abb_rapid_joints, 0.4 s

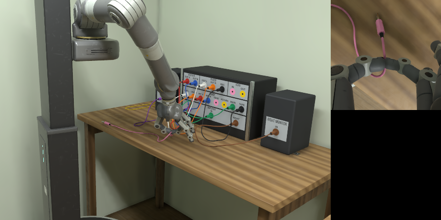R joints 94 82 41 125 -117 27 65, 376 -172 57, 28 28 -92, 77 -63 5, 0, tips 0 -12 157, 30 91 178, 0 5 160, -30 91 177. Torso joints 988. Camera -419 -1528 599, 47 84 -27, 88 -48 3
MoveAbsJ [93.7,82.4,41.0,124.7,-116.7,27.0,65.0], vmax, fine, tool0;
g_MoveTo 0.0;
Set_thumb [0.0,-12.4,157.2];
Set_index [30.3,90.8,177.7];
Set_middle [0.0,4.8,160.5];
Set_ring [-30.3,91.3,177.4];
Set_torso [988.2];

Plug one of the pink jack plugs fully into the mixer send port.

MoveAbsJ [95.8,86.5,37.5,120.8,-122.0,24.9,64.4], vmax, fine, tool0;
Set_thumb [0.0,-3.2,152.9];
Set_index [30.3,93.3,177.5];
Set_middle [0.0,-11.2,150.2];
Set_ring [-30.3,94.0,176.4];
